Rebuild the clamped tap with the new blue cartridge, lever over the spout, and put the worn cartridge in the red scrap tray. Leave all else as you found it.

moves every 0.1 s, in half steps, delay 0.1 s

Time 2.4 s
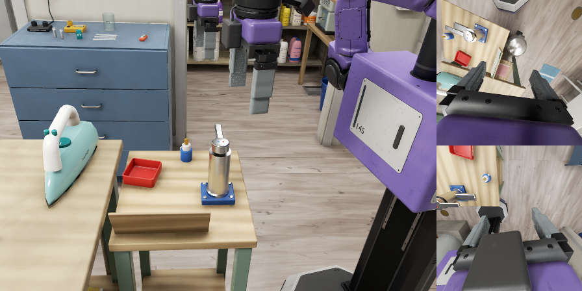C533 R494586499500600500473500596094e574527474 L514567389500600500527500404094e596528375

hold
B505500495
B516500484
B527499473
B529499471
R491506502 B518500482
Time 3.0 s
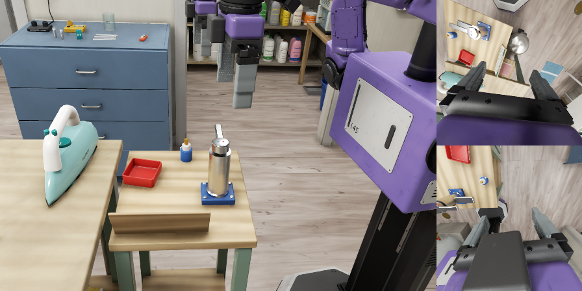C533 R490586505500600500479500598094e568527475 L503567394500600500521500402094e584528375

R501500502
hold
hold
hold
hold
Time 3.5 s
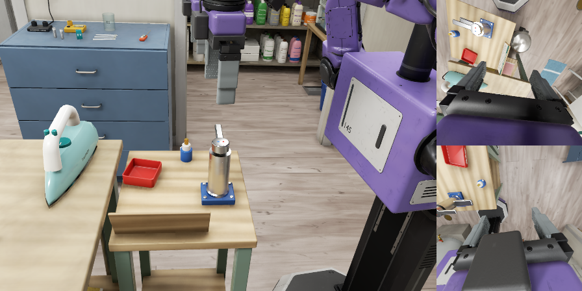C533 R490585506499600500480500598094e567527475 L503567394499600500520500402094e582528375

hold
hold
hold
hold
hold
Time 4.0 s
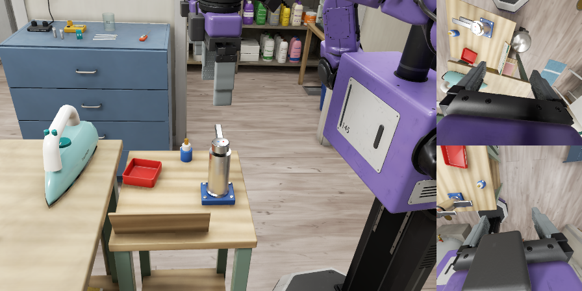C533 R489586506500600500480500598094e567527475 L502567394500600500520500402094e581528375

hold
L501518526500518500497
L508534553500540500491
L513554583500570500500
L514564601500594500494
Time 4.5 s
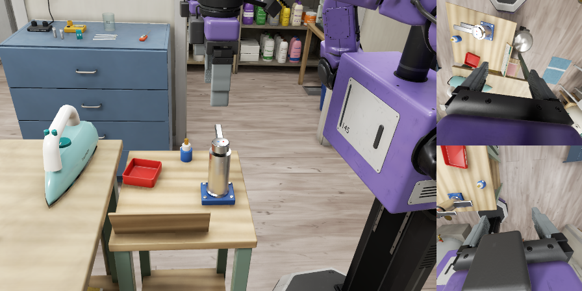C533 R489586506500600500480500598094e567527475 L502572401500600500503500400085e581528376

L512568605500608500500
L513568602500616500494
L512566595500618500500
L512568589502618499494
L511580582502618499500e454530492
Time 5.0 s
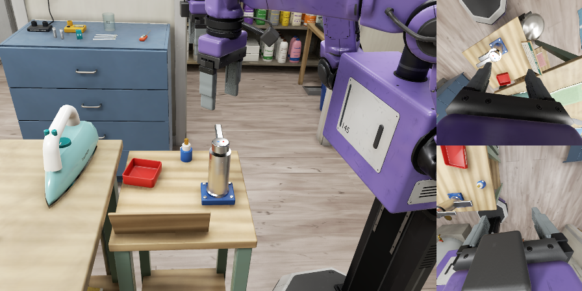C533 R489586506500600500480500598094e567527475 L505586421500600499430499428067e576531378

L511594572502616499497e450536487
L507604555501602502500
L506600535501582502500
L504578517501554502500
L504554507
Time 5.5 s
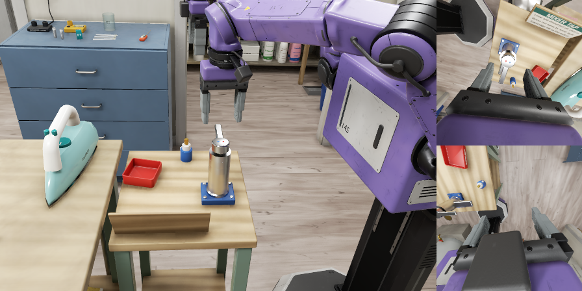C533 R489586506500600500480500598094e567527475 L507605432500600499401500488064e567538375

L501530502500512500500
L500516500
L500508500
hold
hold
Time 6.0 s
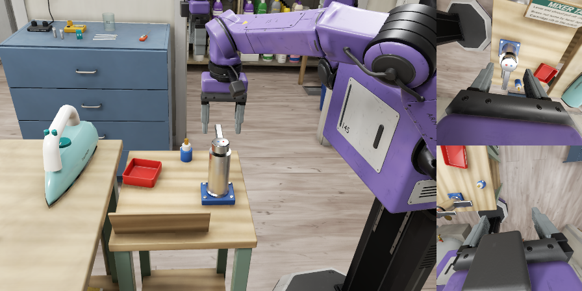C533 R489586506500600500480500598094e567527475 L507609432500600499400500494064e566539375

hold
L502526499502498499500
L502550499
L502564499
L499558498501500502500
L500540500
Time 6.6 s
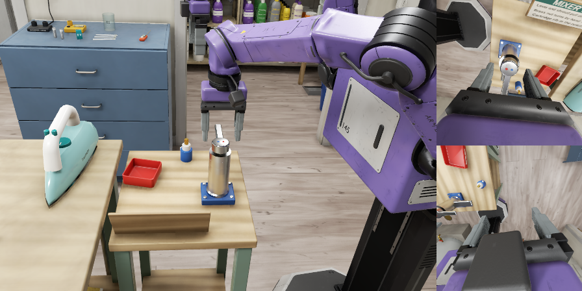C533 R489586506500600500480500598094e567527475 L507615432501600500400501493064e565541375

L500524500
hold
L502504499
hold
L500500500500500500460
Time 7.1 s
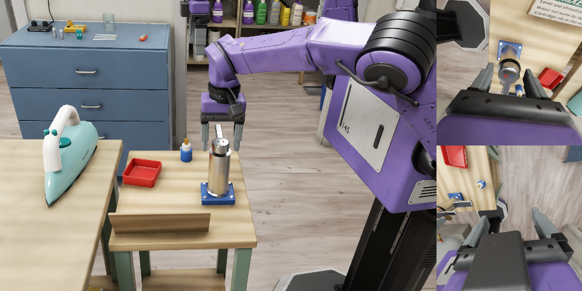C533 R489586506500600500480500598094e567527475 L507621432500600500400500493064e564542375

L500500500500500500460
L500500500500500500460
L500500500500500500490
L500500500500500500490
L500500500500500500490
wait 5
L500488500
L500472500
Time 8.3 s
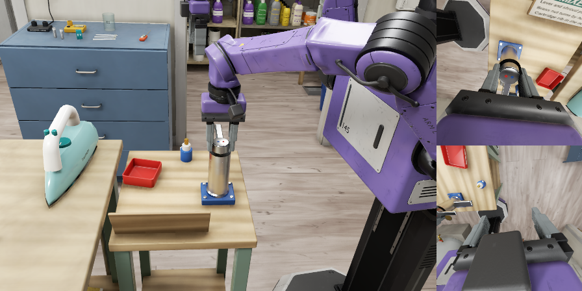C533 R489586506500600500480500598094e567527475 L507621432500600500400500493040e564542375

L500450500
L502434496e514488491
L507424481
L512420458
L523438425
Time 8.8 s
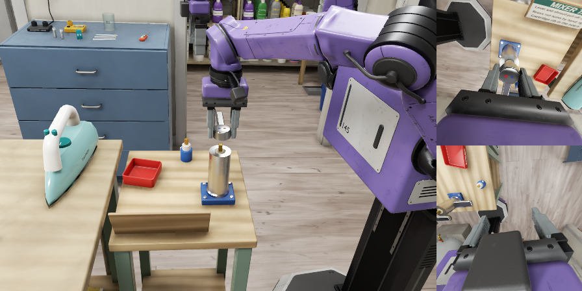C533 R489586506500600500480500598094e567527476 L507608430500600500400500493040e567538372

L531462398
L539484378
L541494371
L540498370e558500399
L541500371
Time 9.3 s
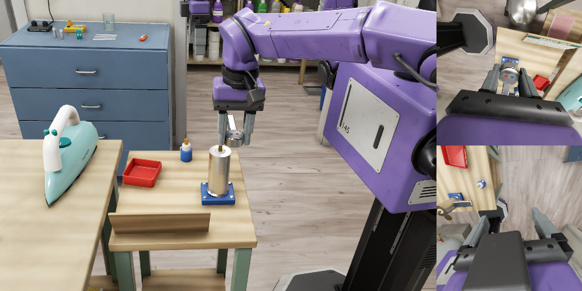C533 R489586506500600500480500598094e567527476 L514603407499600501400499493040e578534354

L541502369
L542502370
L541502374
L537502385e562526424
L529500407e549526440
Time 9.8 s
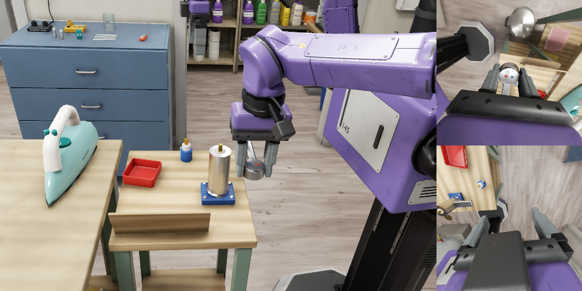C533 R489586506500600500480500598094e567527476 L522603381500600501400500493040e592538335

L521500432
L512500461
hold
hold
hold
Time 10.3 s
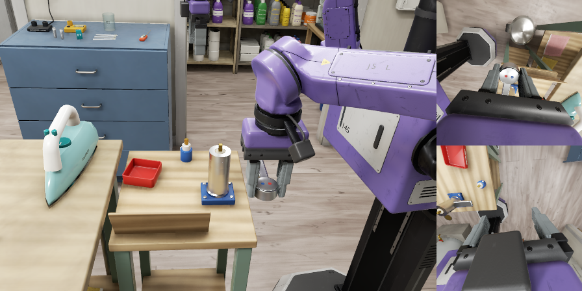C533 R489586506500600500480500598094e567527475 L524603372500600500400500493040e596541329

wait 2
R502502499 L500500500
R500510494499496496500 L500500500
R503526485499490490500e489502509
R504546473499484483500e480502517
R508568457497476474500e472504523
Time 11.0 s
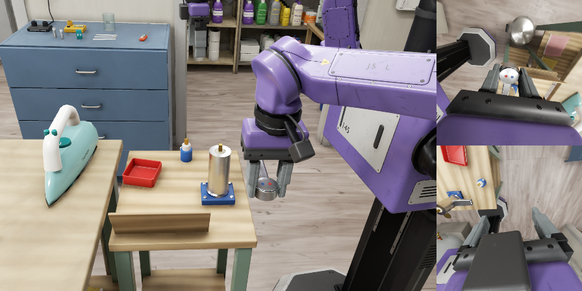C533 R489589504504600500476501597094e566528476 L524604372500600500400500493040e596541329

R515584443494466468500e462506529
R523598428492458462500e454510536
R531604416491450461500e448514541
R539602404488442458500e443518548
R547594395485436460500e440522553
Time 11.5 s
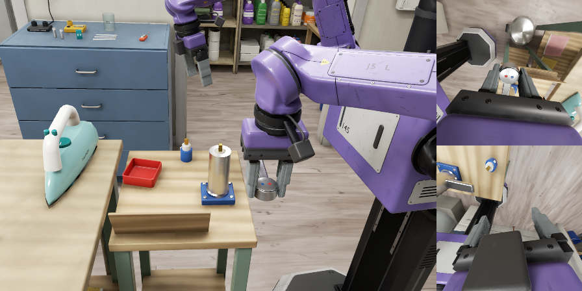C533 R494609490530595500450516585094e557530484 L524604372500600500400500493040e596541329

R552582388480430464500e440526559
R555566383474428469500e439530562
R554546381471426475500e442536565
R551526387471432485500e446538564
R545514395480442498500e455536559
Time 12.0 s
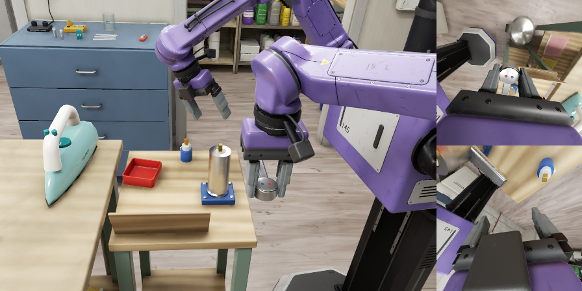C533 R503622468548588505424539552094e547534493 L524604372500600500400500493040e596541329

R535504405492456515500e464532551
R525496408499470530500e471528543
R513484410499482540500e477526538
R505474412495490546500e480524532
R497464416489494546500e483522530
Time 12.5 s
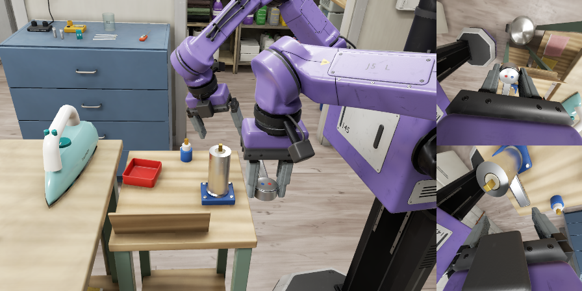C533 R509621447529595513407525526094e539542505 L524604372500600500400500493040e596541329

R494458424484498543500e486518527
R491454434481500537500e491514523
R492458447482502531500e493512519
R494466458485502523500e494510515
R497476474490502516500e496508511
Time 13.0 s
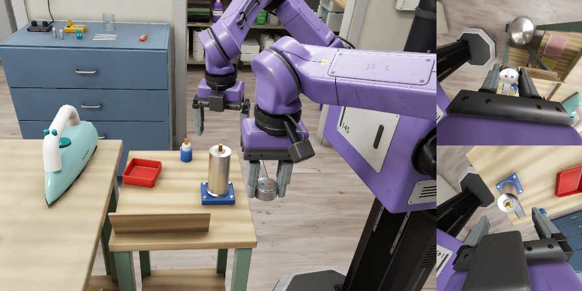C533 R507613434503600502403503525094e537545509 L524604372500600500400500493040e596541329

R498488486
hold
hold
hold
R500520500500500500487
R502542499499500498478
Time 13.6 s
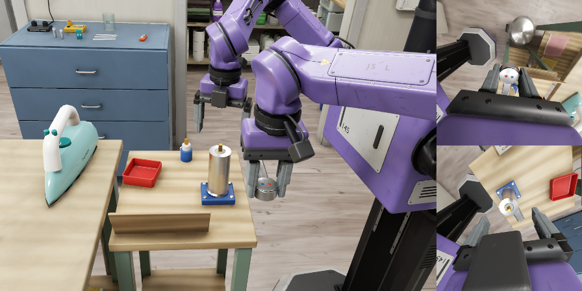C533 R507611432500600500403500525094e537545510 L524604372500600500400500493040e596541329

R502562499
R502568499
R500560500
R500544500
R500528500
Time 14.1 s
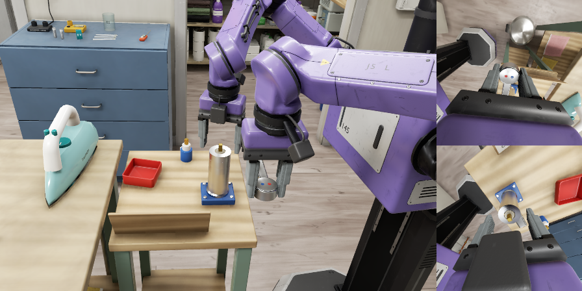C533 R507623432501600500403501525072e534549509 L524604372500600500400500493040e596541329

hold
R500506500
hold
hold
R500500500500500500460
